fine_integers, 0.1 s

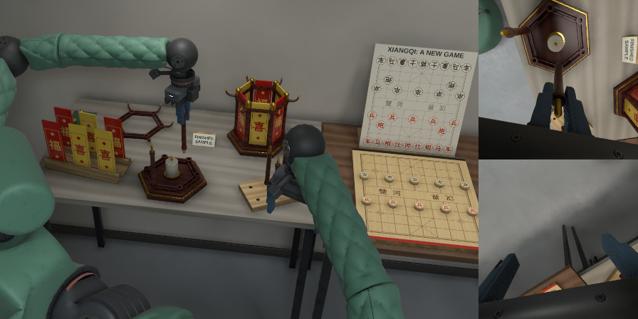R 498 -434 300, 0 0 -100, 0 100 0, 110. L 736 41 254, 1 0 -100, 100 0 1, 15. Base. Camera -432 -790 1256, 68 37 -63, 51 -86 4
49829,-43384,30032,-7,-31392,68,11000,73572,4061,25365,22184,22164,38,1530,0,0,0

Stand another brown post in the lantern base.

49815,-43360,30016,-3,-31385,79,11000,71584,9049,25536,22218,22205,1,826,-3,8,-1
